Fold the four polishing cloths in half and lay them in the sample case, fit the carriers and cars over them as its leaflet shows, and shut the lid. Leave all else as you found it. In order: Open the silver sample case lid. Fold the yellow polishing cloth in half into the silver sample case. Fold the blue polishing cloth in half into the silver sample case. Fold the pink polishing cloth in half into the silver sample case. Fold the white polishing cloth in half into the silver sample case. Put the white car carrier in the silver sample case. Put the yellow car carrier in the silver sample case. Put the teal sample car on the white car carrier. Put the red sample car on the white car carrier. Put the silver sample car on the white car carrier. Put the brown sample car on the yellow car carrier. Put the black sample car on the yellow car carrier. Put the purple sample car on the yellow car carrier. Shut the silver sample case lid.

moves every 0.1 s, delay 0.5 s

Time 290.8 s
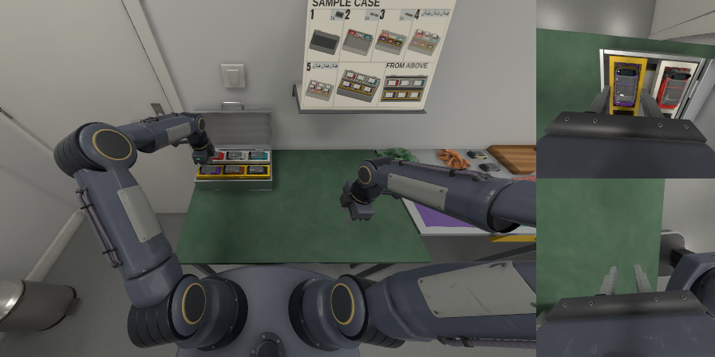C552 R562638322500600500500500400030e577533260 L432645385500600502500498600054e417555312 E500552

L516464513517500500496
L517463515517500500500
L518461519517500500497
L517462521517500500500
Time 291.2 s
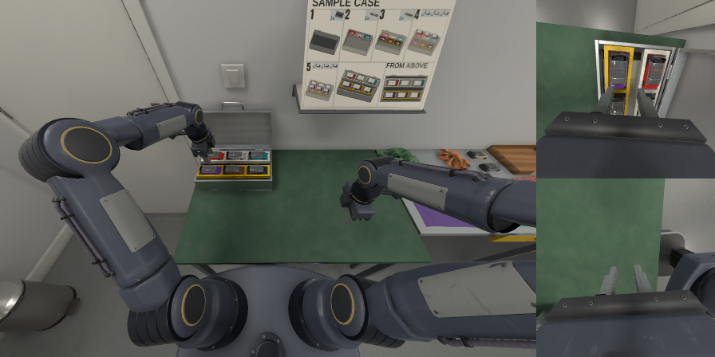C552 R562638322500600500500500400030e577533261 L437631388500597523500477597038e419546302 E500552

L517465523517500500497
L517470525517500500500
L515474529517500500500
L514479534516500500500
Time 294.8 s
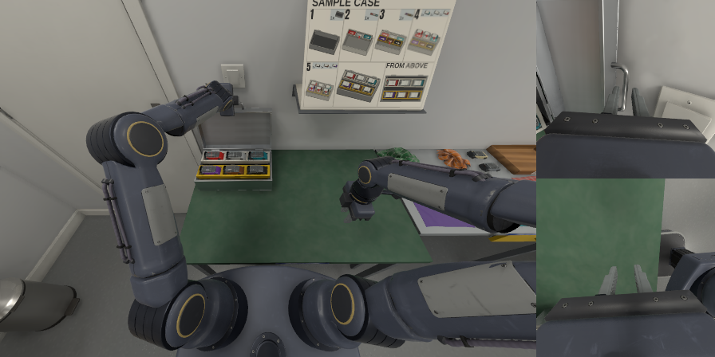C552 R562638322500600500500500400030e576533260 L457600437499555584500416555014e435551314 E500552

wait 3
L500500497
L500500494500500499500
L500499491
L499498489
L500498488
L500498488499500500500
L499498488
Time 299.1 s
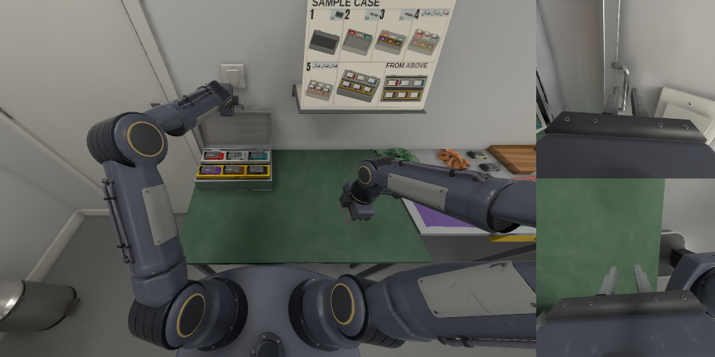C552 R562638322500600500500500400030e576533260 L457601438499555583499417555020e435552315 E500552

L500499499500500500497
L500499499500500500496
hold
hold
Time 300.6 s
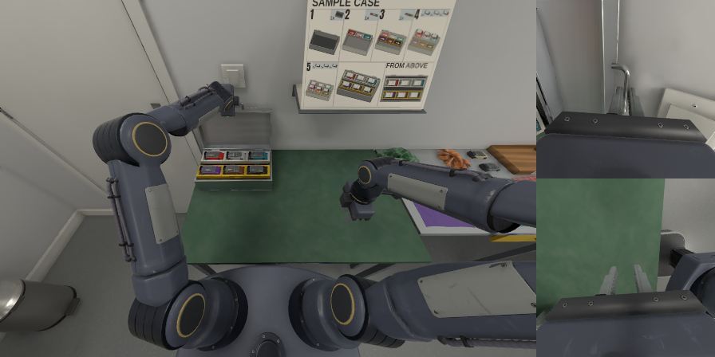C552 R562638322500600500500500400030e576533260 L458602439499556583500417556010e435553316 E500552

hold
L499497496
L499495491
L499494484
L499494479
L499495477500499499500
L499495477
L499497477499500499500
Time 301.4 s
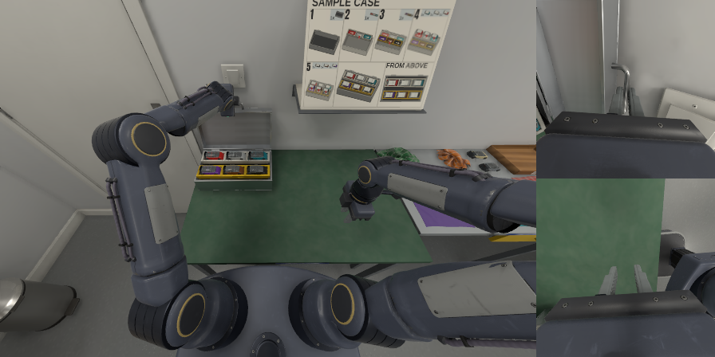C552 R562638322500600500500500400030e576533260 L457602438499556583500417556010e435551315 E500552

L499498477
L499499476499499499500
L499500477499499499500
L500502477
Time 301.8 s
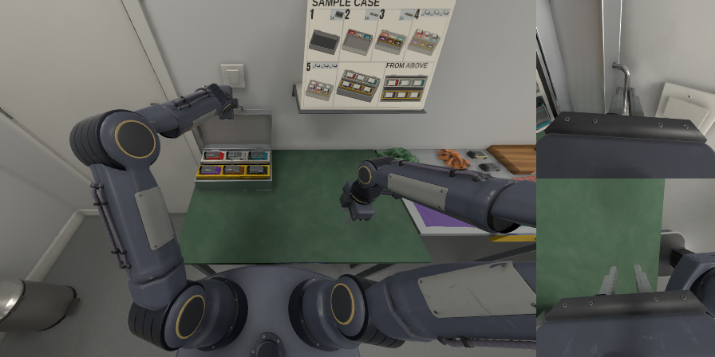C552 R562638322500600500500500400030e576533260 L457600429499555583500417555010e435545307 E500552

L500503477499500499500
L500505477
L500506478
L500507478498499499500
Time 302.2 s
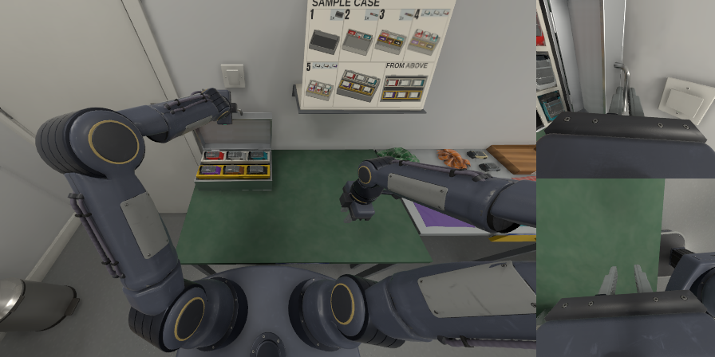C552 R562638322500600500500500400030e576533260 L457600419499556583500417556010e434540300 E500552

L500507480
L500506484
L500505491
L500503496
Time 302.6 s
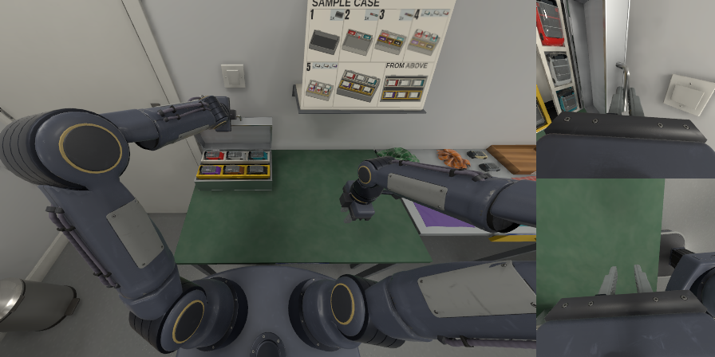C552 R562638322500600500500500400030e576533261 L458601410499557582500418557010e434536293 E500552

L500502498
hold
hold
L500503497
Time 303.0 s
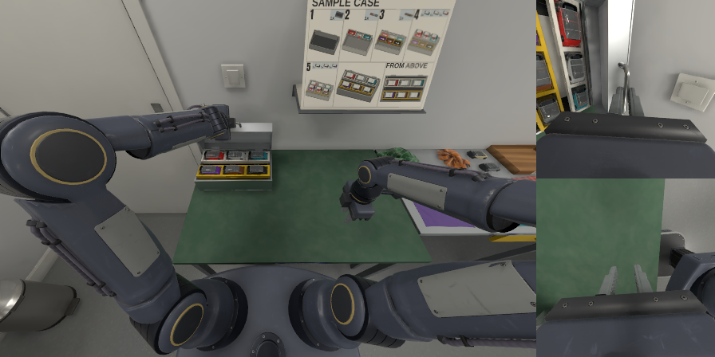C552 R562638322500600500500500400030e576533261 L458603403499558582500418558010e434535289 E500552

L500505493499500499503
L500508489498500499500
L500511486498500499504
L500514482498500499500
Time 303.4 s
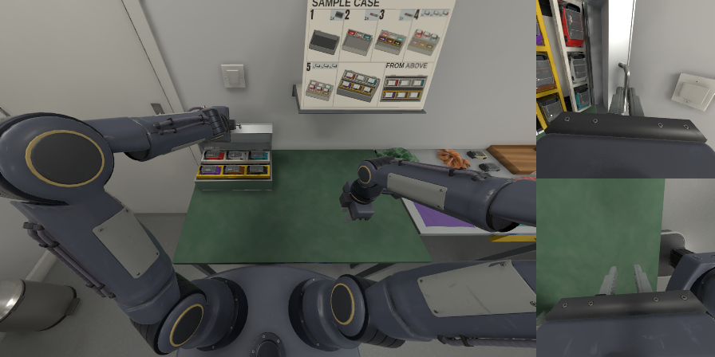C552 R562638322500600500500500400030e576533261 L458603402499558582500418558010e434534289 E500552

L500515479498500500500
L500514477498500500500
L501514477e495498493
L500516478
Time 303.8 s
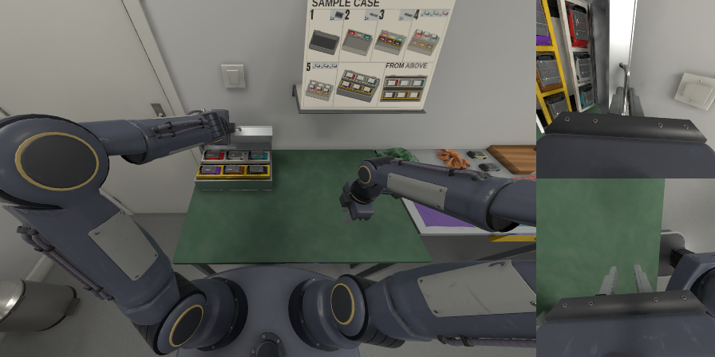C552 R562638322500600500500500400030e576533261 L458606398499559581499419559014e434534286 E500552

L500517480499500500500
L500518481
L500518482499500500500
L500519482
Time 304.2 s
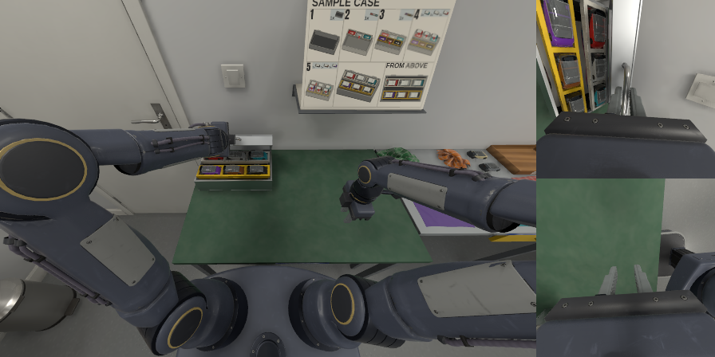C552 R562638322500600500500500400030e576533261 L458613389499561579499421561014e433533283 E500552

L500520483499500500500
L499522485
L500522486499500500500
L500523487
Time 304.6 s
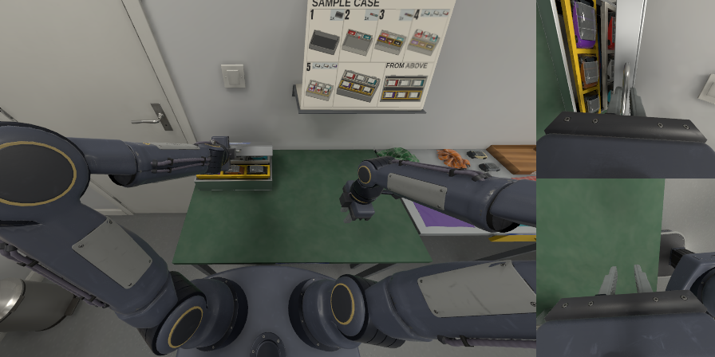C552 R562638322500600500500500400030e576533261 L458621380499562579499421562014e432533282 E500552

L500523488499500500500
L500523489
L500523490499500500500
L500520493
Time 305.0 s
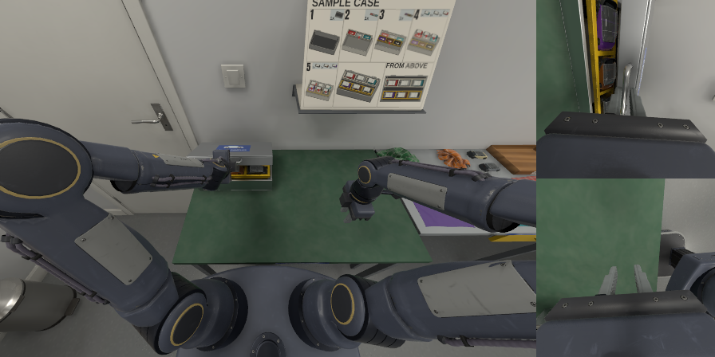C552 R562638322500600500500500400030e577533261 L458631374499563578499422563014e431534286 E500552

L500516495
L500510497
L500506498
L499502498
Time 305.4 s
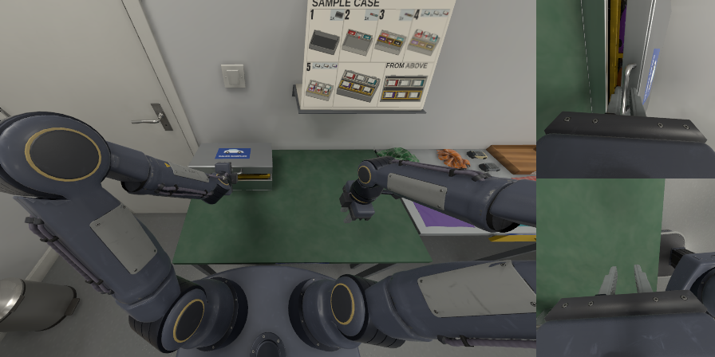C552 R562638322500600500500500400030e577533261 L458641370499564577499423564014e431537293 E500552

hold
hold
hold
hold
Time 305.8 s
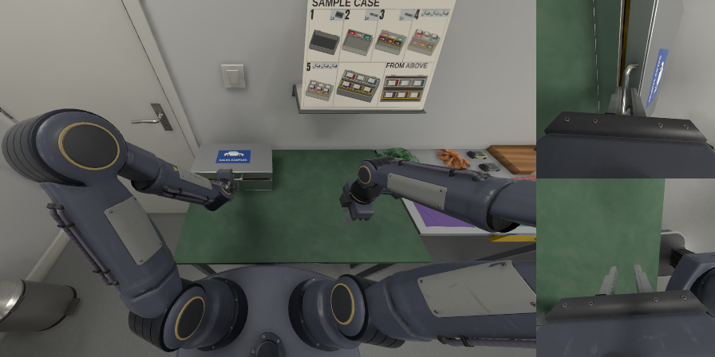C552 R562638322500600500500500400030e577533261 L458646368499564577499423564014e431540298 E500552

L500500499
hold
L500502499
L500503499
L499503499
L499503499
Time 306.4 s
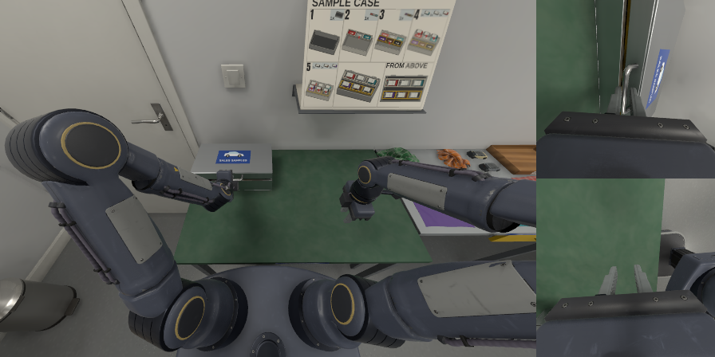C552 R562638322500600500500500400030e576533261 L458647368499564577499423564014e431540298 E500552

L499503499
L500503499
L500504499
L500504499499500500500
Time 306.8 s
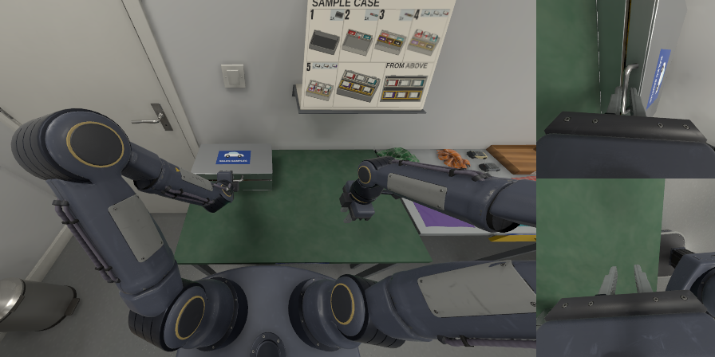C552 R562638322500600500500500400030e576533261 L458648368499564577499423564014e431541300 E500552

L500503499
L500502499
L500503498
L500504498
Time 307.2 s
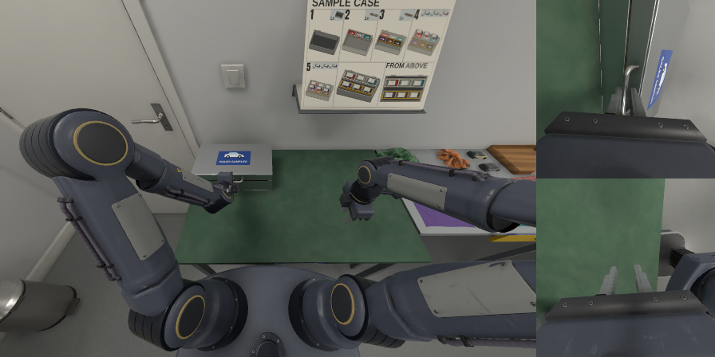C552 R562638322500600500500500400030e577533261 L458650368499564577499423564014e431542302 E500552

L500503499
L500499499
hold
hold
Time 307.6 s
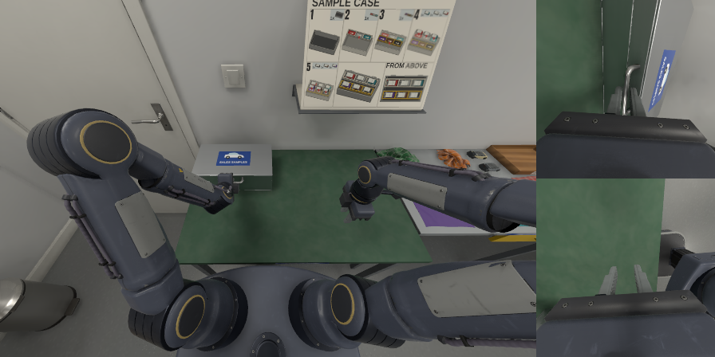C552 R562638322500600500500500400030e577533261 L458651368499565576499424565014e431543303 E500552

hold
hold
hold
L499500499500500500510
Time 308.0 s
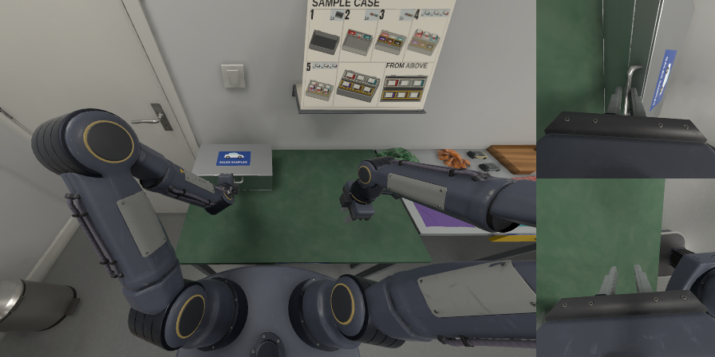C552 R562638322500600500500500400030e577533261 L458652368499565576499424565014e431543303 E500552

hold
hold
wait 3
L500495496
L500491492500500500510
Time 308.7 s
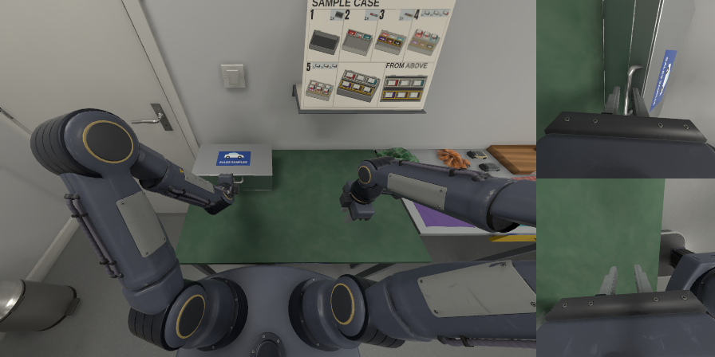C552 R562638322500600500500500400030e577533261 L458652368499565576499424565024e431543303 E500552

L500487486
L501483481500500500529
L501480477
L499478476498500500529
L496478477493500500500
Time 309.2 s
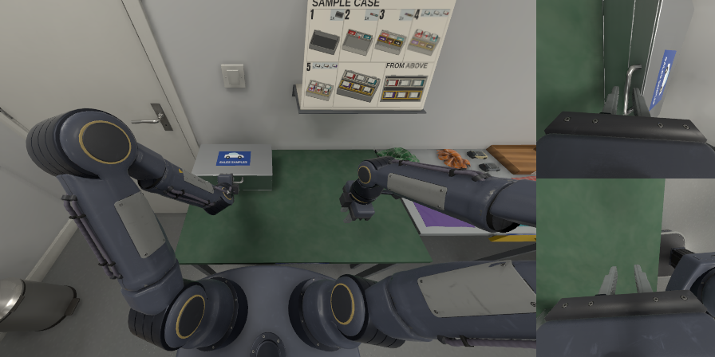C552 R562638322500600500500500400030e577533261 L458650366499565576499424565024e431541301 E500552

L496478479490500500510
L496479482490500500500
L496480485491500500504
L496486489493501500500
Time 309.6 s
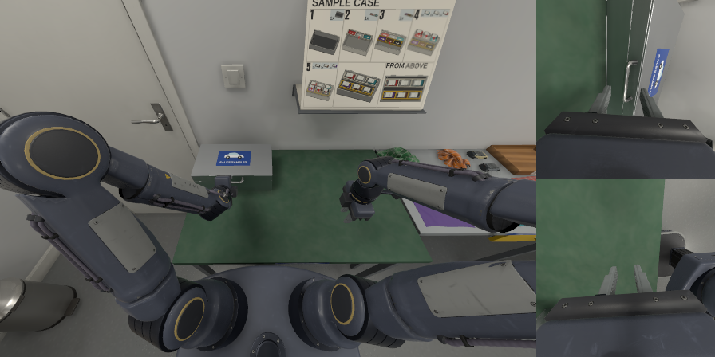C552 R562638322500600500500500400030e576533261 L458642357499566575500425566066e429535288 E500552

L497492493495501500500
L499495496
hold
hold
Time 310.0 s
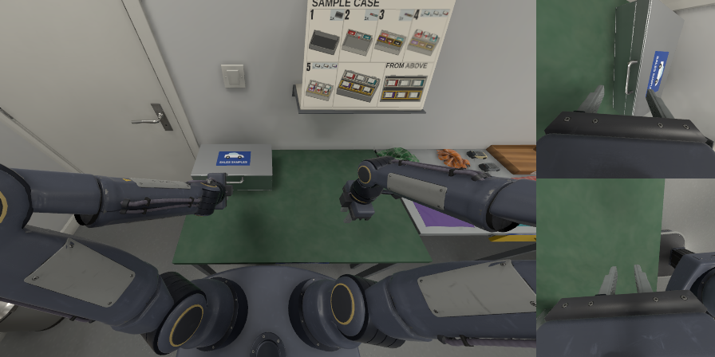C552 R562638322500600500500500400030e577533261 L456632349499576565499435576080e423531269 E500552

hold
hold
hold
hold
